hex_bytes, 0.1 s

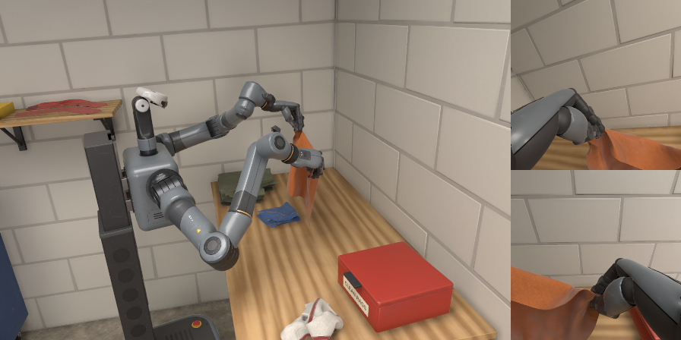R 165 512 1262, 18 78 60, 98 -10 -16, 0, tips 14 41 123, 24 49 125, 6 52 126, -13 47 121. L 138 415 1440, 40 89 -21, -81 24 -54, 0, tips 13 -43 123, 23 -45 123, 6 -55 127, -13 -48 121. Base. Camera 844, -2 37 93, 100 6 0

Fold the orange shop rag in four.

7CF7F17B382D7A27ABFFF8008008008008008008008008008008008007E88408157CA7D9861FFF800800800800800800800800800800800800800800800
